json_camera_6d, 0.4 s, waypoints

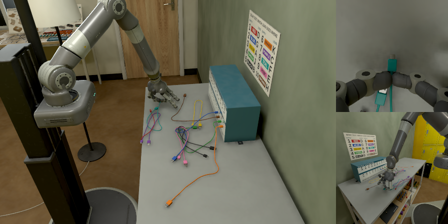R -45 -67 1658, 16 66 73, 96 7 -28, 0, tips 0 -11 158, 30 101 174, 0 9 161, -30 100 174. Base. Camera 893, -5 -83 -55
{"arm": {"position": [-0.045, -0.067, 1.658], "rotation": [0.233, -0.746, 0.623, 0.959, 0.070, -0.275], "gripper": 0.000, "thumb": [0.000, -0.011, 0.158], "index": [0.030, 0.101, 0.174], "middle": [0.000, 0.009, 0.161], "ring": [-0.030, 0.100, 0.174]}, "base": [0.000, 0.000, 0.000]}

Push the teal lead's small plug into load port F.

{"arm": {"position": [-0.019, -0.100, 1.606], "rotation": [0.297, -0.785, 0.543, 0.931, 0.113, -0.346], "gripper": 0.000, "thumb": [0.000, -0.003, 0.153], "index": [0.030, 0.108, 0.170], "middle": [0.000, -0.005, 0.152], "ring": [-0.030, 0.095, 0.176]}, "base": [0.000, 0.000, 0.000]}
